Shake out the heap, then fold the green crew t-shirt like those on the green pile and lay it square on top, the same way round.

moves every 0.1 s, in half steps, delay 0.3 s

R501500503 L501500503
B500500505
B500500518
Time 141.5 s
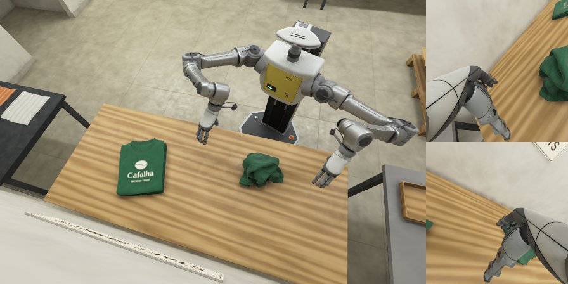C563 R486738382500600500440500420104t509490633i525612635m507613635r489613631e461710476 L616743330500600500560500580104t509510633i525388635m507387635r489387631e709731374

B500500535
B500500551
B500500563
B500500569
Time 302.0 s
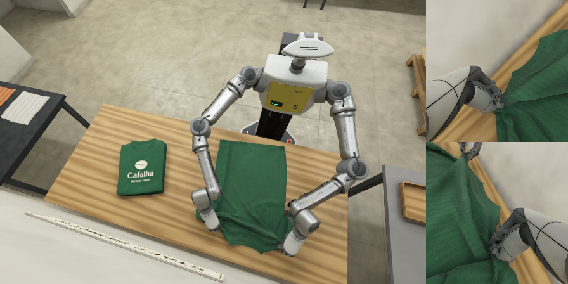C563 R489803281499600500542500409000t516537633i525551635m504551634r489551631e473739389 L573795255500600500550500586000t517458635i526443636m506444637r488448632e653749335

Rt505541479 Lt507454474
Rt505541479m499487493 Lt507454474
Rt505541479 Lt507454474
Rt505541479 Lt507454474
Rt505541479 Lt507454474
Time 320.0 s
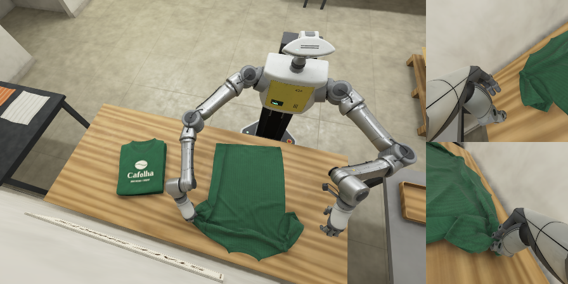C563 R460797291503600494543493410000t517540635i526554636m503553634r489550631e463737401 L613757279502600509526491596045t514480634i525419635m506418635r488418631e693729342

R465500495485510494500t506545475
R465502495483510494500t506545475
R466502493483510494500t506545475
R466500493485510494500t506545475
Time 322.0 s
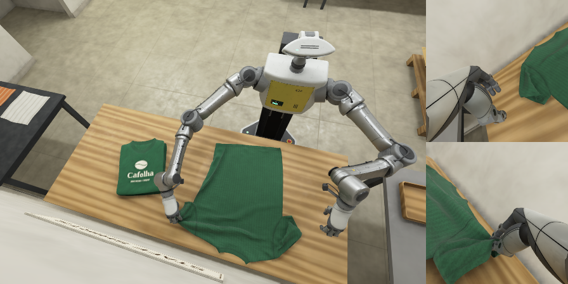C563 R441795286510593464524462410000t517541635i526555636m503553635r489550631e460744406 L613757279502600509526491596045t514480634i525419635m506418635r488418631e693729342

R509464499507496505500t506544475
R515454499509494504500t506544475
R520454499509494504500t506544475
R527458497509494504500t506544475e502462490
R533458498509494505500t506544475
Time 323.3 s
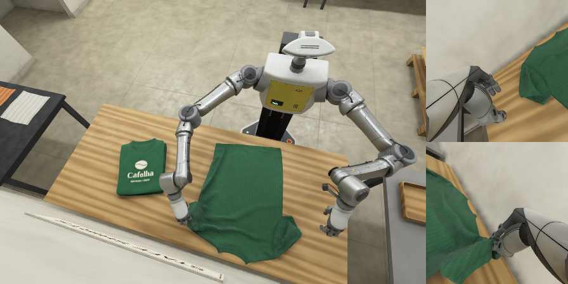C563 R460774283505598481536480409000t517541635i526555636m503552634r489550631e461728402 L613757279503600509526491596045t514480634i525419635m506418635r488418631e693729342

R573490494509492504500t506544475e519480477
R574494492507494503500t506544475
R574500492507494503500t506544475
R572502491509494505500t506544475
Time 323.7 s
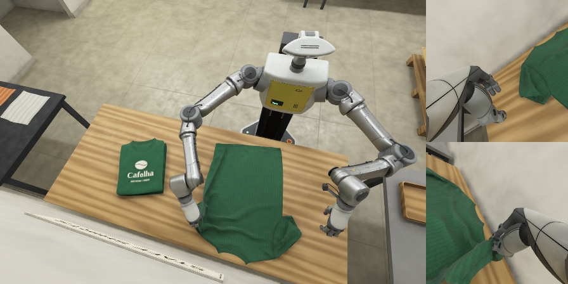C563 R474771282503599487541487410000t517541635i526555636m503552634r489550631e463724398 L613757279502600509526491596045t514480634i525419635m506418635r488418631e693729342

R571508493509494505500t506544475
R571512493509494504500t506544475
R569516494509494504500t506544475
R567520493509494504500t506544475e536498469
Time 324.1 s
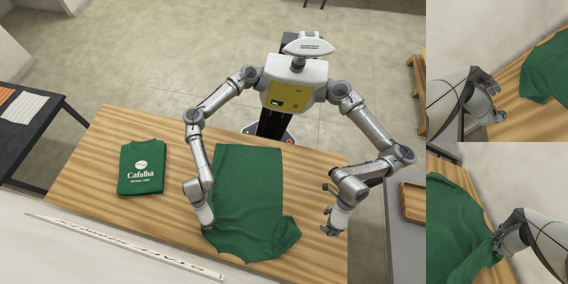C563 R489772280500600493545494411000t517541635i526555636m503552634r489550631e468723392 L613757279503600509526491596045t514480634i525419635m506418635r488418631e693729342

R560524493509494505500t506544475
R558526494509494505500t506544475
R553532495509494504500t506544475
R549534495507494503500t506544475
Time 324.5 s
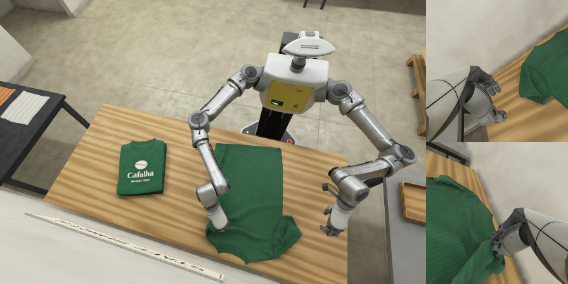C563 R502776279497600500548501412000t517541635i526555636m503552634r489550631e475723386 L613757279502600509526491596045t514480634i525419635m506418635r488418631e693729342

R542538497507494503500t506544475
R537540499509494505500t506544475
R529542498509494505500t506544475
R525542497509494505500t506544475
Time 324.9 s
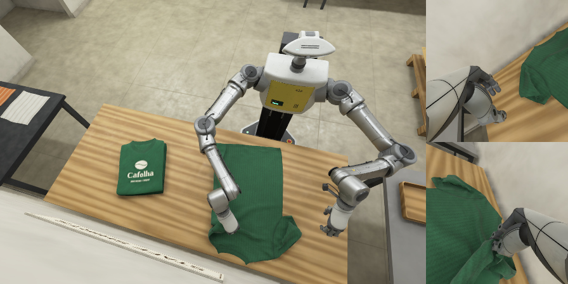C563 R512783277494600506552508415000t517541635i526555636m503552634r489550631e482726381 L613757279502600509526491596045t514480634i525419635m506418635r488418631e693729342

R518544498509494504500t506544475
R511542500507494503500t506544475
R504528501t506544475
Rt506544475
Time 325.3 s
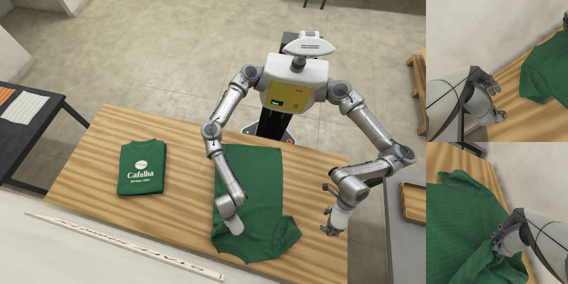C563 R517791277491599512555515418000t517541635i526555636m503552634r489550631e491730376 L613757279502600509526491596045t514480634i525419635m506418635r488418631e693729342

Rt506544475
Rt506544475
Rt506544475
Rt506544475
R499500502t506544475
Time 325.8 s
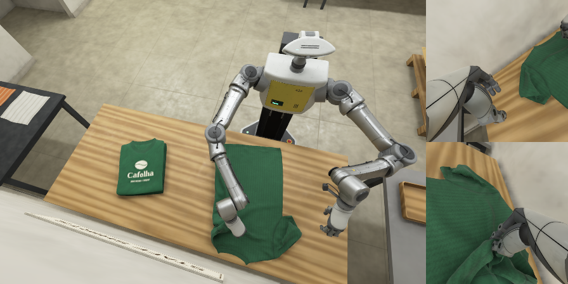C563 R517795277490599514556517419000t517541635i526555636m503552634r489550631e493732375 L613757279502600509526491596045t514480634i525419635m506418635r488418631e693729342

Rt506544475
R499500502t506544475
Rt506544475
Rt506544475
Rt506544475
R503504503t506544475
R507510505t506544475
R509516505502500501500t506544475
R510518506t506544475
R510518506t506544475
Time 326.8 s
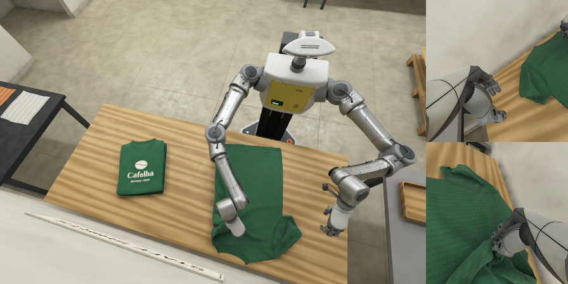C563 R518795277490599514556517419000t517541635i526555636m503552634r489550631e493732375 L613757279502600509526491596045t514480634i525419635m506418635r488418631e693729342

R510518506t506544475e506506496
R509514505t506544475e506502496
Rt506544475
Rt506544475
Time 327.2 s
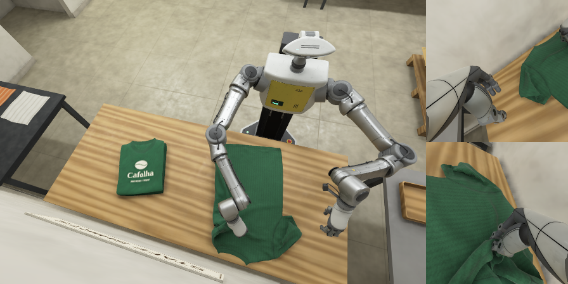C563 R520799277490598515556518419000t517541635i526555636m503552634r489550631e494734375 L613757279502600509526491596045t514480634i525419635m506418635r488418631e693729342

Rt506544475
Rt506544475
R502500501t505539480i493478489m503491495r500504501
R504500500t501516492i498499499m503506500r499515502
R506500500t497488499i500518500m501525502r500531502
R506498500t496476500i499525499m500527500r500528499
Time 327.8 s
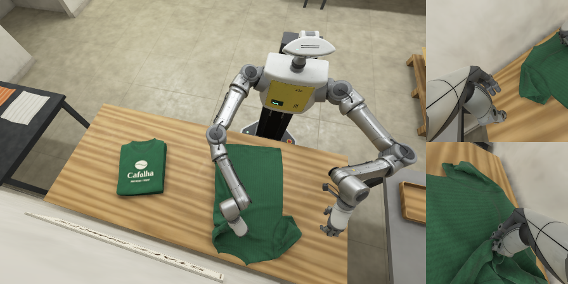C563 R520800278490598515556518419000t517541635i526555636m503552634r489550631e494734374 L613757279502600509526491596045t514480634i525419635m506418635r488418631e693729342

R507498498t495471501i499525498m500524499r500519498
R507498498498500499500t497483500i499515499m500510499r500507498
R507500498t499495500i499504500m500502500
R506500500t500501500
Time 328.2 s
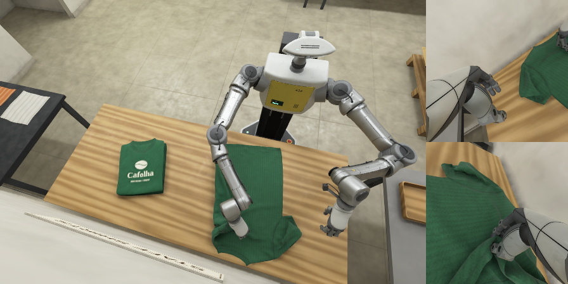C563 R522800277490598515556518419033t515528634i526575636m506578636r489580632e495733374 L613757279502600509526491596045t514480634i525419635m506418635r488418631e693729342

R506498500
hold
hold
hold
